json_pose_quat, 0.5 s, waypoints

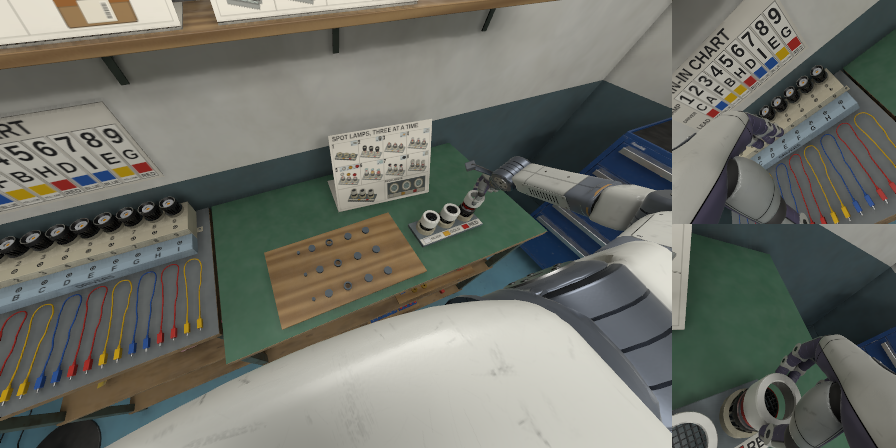R 442 -715 132, 0 -1 -100, 64 -77 1, 51, tips 15 11 124, 23 77 125, 6 77 125, -10 43 56, -22 42 51. L 412 470 401, 0 0 -100, -100 0 0, 96, tips 15 12 123, 21 -106 124, 4 -106 125, -13 -107 122, -28 -104 102. Base. Head -22 55. Camera 117 -27 746, 53 -21 -82, -37 -93 0
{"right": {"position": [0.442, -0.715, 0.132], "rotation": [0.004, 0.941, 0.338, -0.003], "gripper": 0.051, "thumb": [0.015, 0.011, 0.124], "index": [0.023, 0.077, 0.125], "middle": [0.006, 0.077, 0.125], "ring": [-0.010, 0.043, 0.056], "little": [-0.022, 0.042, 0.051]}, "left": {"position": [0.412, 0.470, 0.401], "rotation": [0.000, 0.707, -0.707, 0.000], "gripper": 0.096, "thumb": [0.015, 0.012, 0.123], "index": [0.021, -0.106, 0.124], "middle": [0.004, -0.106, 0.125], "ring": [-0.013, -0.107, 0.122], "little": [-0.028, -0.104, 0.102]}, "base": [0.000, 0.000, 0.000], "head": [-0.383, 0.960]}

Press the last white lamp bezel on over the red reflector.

{"right": {"position": [0.442, -0.716, 0.091], "rotation": [0.006, 0.941, 0.338, -0.004], "gripper": 0.037, "thumb": [0.018, 0.060, 0.108], "index": [0.021, 0.051, 0.118], "middle": [0.006, 0.052, 0.117], "ring": [-0.011, 0.042, 0.057]}, "head": [-0.382, 0.959]}
